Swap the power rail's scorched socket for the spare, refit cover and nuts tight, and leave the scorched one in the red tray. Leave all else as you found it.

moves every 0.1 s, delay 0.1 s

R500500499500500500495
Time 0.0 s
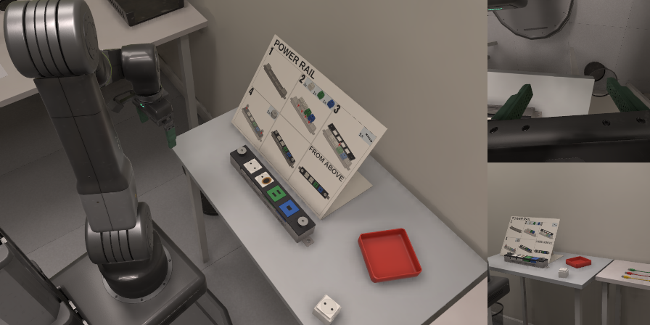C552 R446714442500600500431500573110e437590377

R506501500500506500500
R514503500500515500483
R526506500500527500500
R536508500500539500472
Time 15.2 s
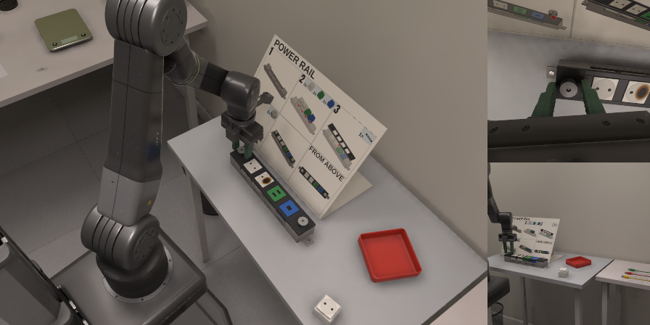C552 R501736444500600500567500426036e463601405

R499499499500551500500
R499499499500552500500
R500500500500553500500
R500500500500553500500
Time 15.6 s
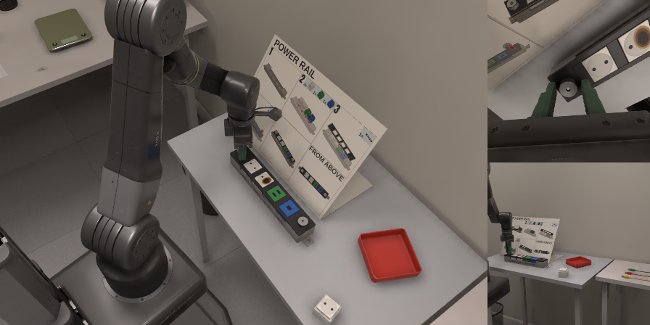C552 R501736443500600500498500400036e463601405

R500500499500553500500
R499499499500553500500
R499499499500553500500
R500499499500553500500
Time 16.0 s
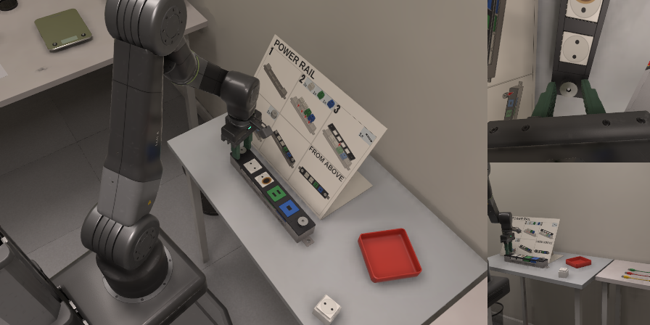C552 R501736444500600500427500431036e463602405

R500499499500553500500
R500500499501553500500
R499500499501553500500
R499499499500553501500
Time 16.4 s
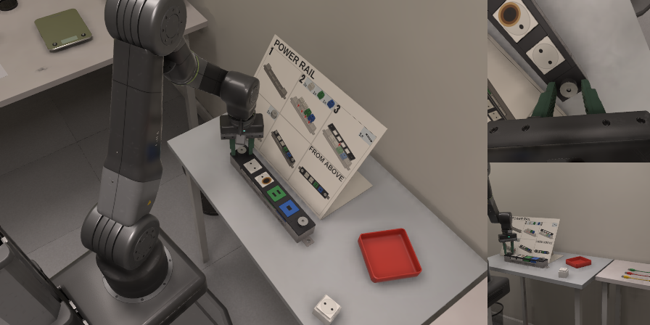C552 R501736443501600500400501504036e463601405

R500499500500552501500
R500500500500552500500
R500500499500553500500
R499499499500553500500
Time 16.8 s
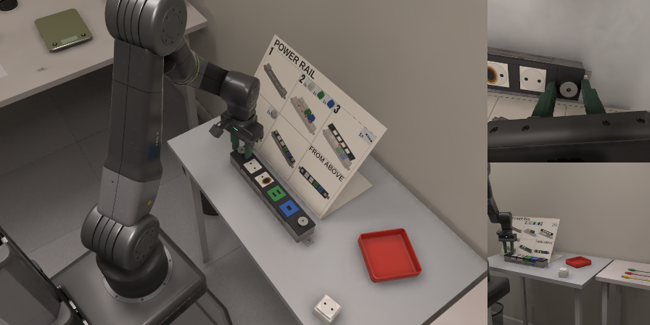C552 R501736444500600500432500573036e463602405

R500499499500553500500
R500499499501553500500
R500500499501553500500
R499500499500553500500
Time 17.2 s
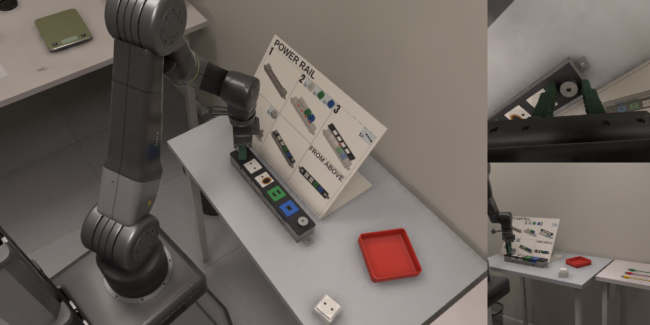C552 R501736444500600500505500600036e463601405

R499499500500553501500
R500499500500553500500
R500499499500553500500
R499500499500551500500
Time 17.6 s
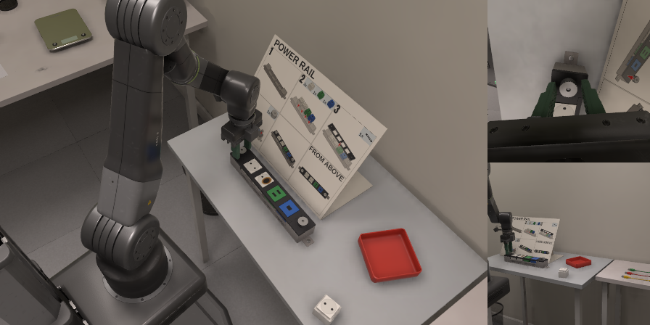C552 R501736444500600500574500567036e463602405

R500500499501542500500
R500500499500530500464
R500499499500517500500
R499499499500507500500
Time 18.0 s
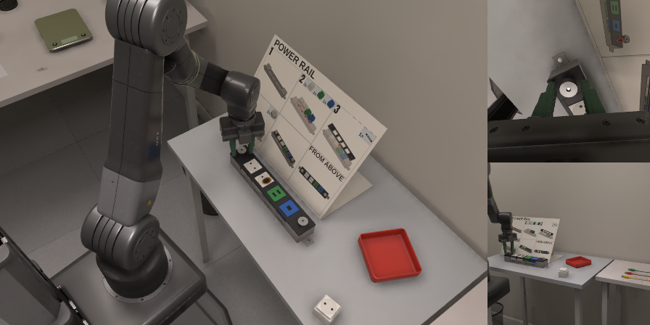C552 R501736444500600500598500517036e463602405

R499499499
R500499499500499500500
R500499499500492500500
R500499499500483500500
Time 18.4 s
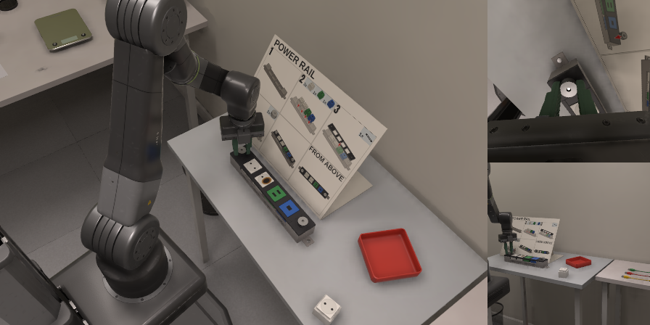C552 R501736444500600500599500516022e463602405

R500499499500468500500
R500499499500454500500
R499499499500448500500
R499499499500447500500
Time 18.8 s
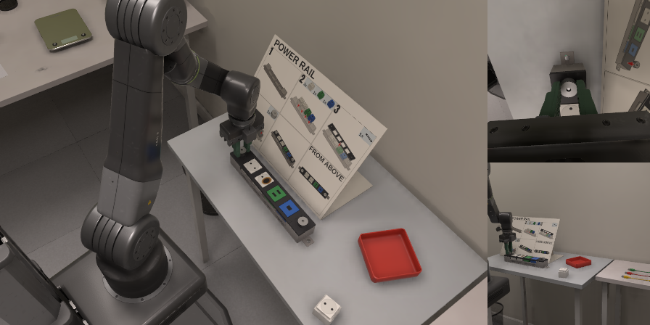C552 R501736444500600500577500564022e463602405

R499499499500447500500
R499499499500447500500
R499499499500447500500
R499499499500447500500
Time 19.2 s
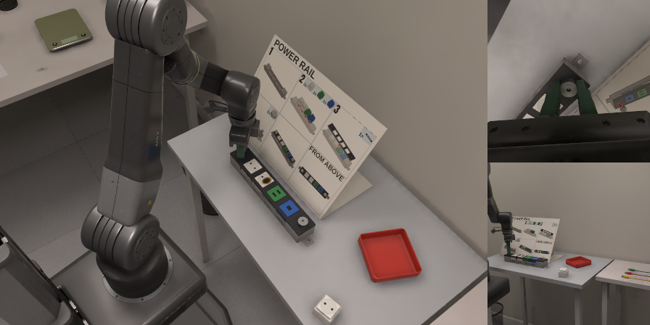C552 R501736444500600500508500600022e463602405

R499499499501448500500
R499499499501448500500
R499499499500447500500
R499499499500447500500
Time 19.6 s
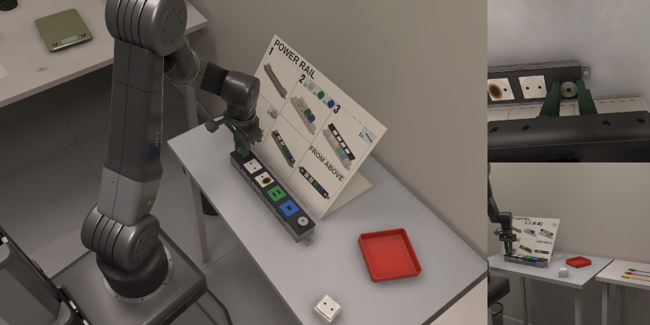C552 R501736444500600500435500576022e463601405

R500499499500447500500
R500499499500447500500
R500499499500447500500
R500499499500447500500
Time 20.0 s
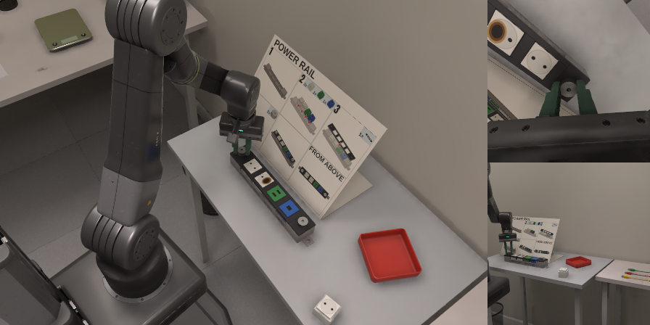C552 R501736444500600500400500507022e463602405

R500499499500447500500
R500499499500447500500
R500499499501447500500
R500499499501447500500
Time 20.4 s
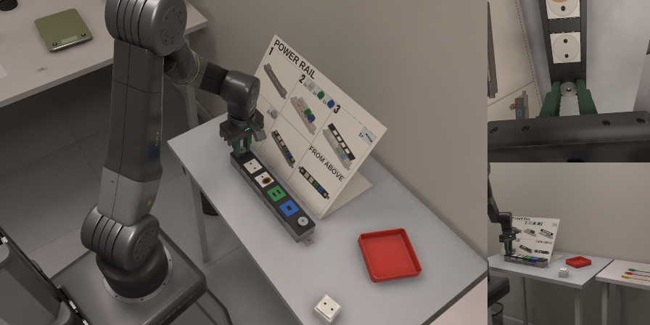C552 R501735444500600500425500434022e463602405

R500499499500447499500
R500499499500447499500
R500499499500447500500
R500499499500447500500
